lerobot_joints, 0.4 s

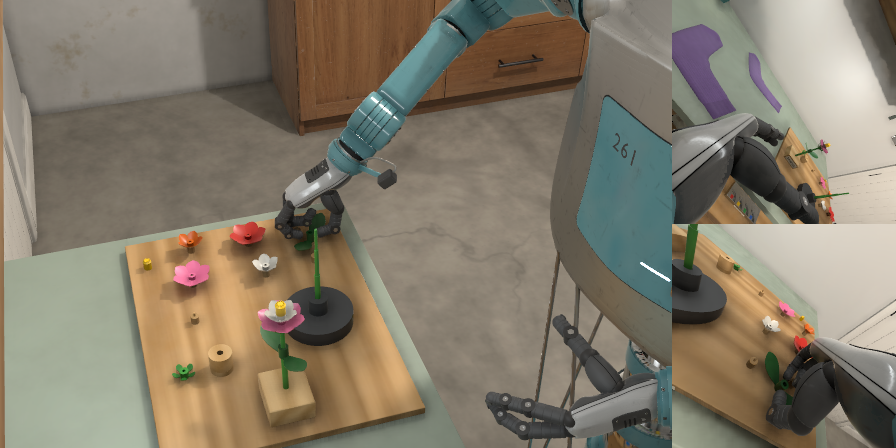R joints -26 62 -6 108 16 -36 61, 353 -446 14, 5 4 -100, 96 -27 4, 10, tips 17 29 106, 18 65 108, 7 44 74. L joints -32 22 -20 132 37 -15 76, 303 54 180, 31 -95 2, -88 -27 40, 96, tips 15 12 123, 21 -106 124, 4 -106 125. Torso joints 358. Camera 787 598 924, -33 -72 -62, -90 43 -1
{"right_j1.pos": -25.6, "right_j2.pos": 62.1, "right_j3.pos": -5.6, "right_j4.pos": 108.4, "right_j5.pos": 15.7, "right_j6.pos": -35.9, "right_j7.pos": 61.1, "right_grip.pos": 10, "right_thumb_x.pos": 17.3, "right_thumb_y.pos": 29.2, "right_thumb_z.pos": 106.2, "right_index_x.pos": 17.5, "right_index_y.pos": 64.7, "right_index_z.pos": 107.6, "right_middle_x.pos": 6.7, "right_middle_y.pos": 43.5, "right_middle_z.pos": 74.4, "left_j1.pos": -31.8, "left_j2.pos": 21.9, "left_j3.pos": -20.5, "left_j4.pos": 131.7, "left_j5.pos": 37.0, "left_j6.pos": -15.1, "left_j7.pos": 75.8, "left_grip.pos": 100, "left_thumb_x.pos": 15.2, "left_thumb_y.pos": 11.9, "left_thumb_z.pos": 123.1, "left_index_x.pos": 21.2, "left_index_y.pos": -105.6, "left_index_z.pos": 124.3, "left_middle_x.pos": 4.1, "left_middle_y.pos": -106.1, "left_middle_z.pos": 125.3, "t1.pos": 357.8}

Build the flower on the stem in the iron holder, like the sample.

{"right_j1.pos": -25.6, "right_j2.pos": 62.0, "right_j3.pos": -5.6, "right_j4.pos": 108.3, "right_j5.pos": 15.7, "right_j6.pos": -35.8, "right_j7.pos": 61.0, "right_grip.pos": 3, "right_thumb_x.pos": 17.3, "right_thumb_y.pos": 34.2, "right_thumb_z.pos": 106.2, "right_index_x.pos": 17.5, "right_index_y.pos": 59.7, "right_index_z.pos": 107.6, "right_middle_x.pos": 6.6, "right_middle_y.pos": 43.5, "right_middle_z.pos": 74.5, "left_j1.pos": -31.9, "left_j2.pos": 21.9, "left_j3.pos": -20.5, "left_j4.pos": 131.7, "left_j5.pos": 37.0, "left_j6.pos": -15.1, "left_j7.pos": 75.8, "left_grip.pos": 100, "left_thumb_x.pos": 15.1, "left_thumb_y.pos": 11.9, "left_thumb_z.pos": 123.1, "left_index_x.pos": 21.2, "left_index_y.pos": -105.6, "left_index_z.pos": 124.3, "left_middle_x.pos": 4.1, "left_middle_y.pos": -106.1, "left_middle_z.pos": 125.3, "t1.pos": 357.8}
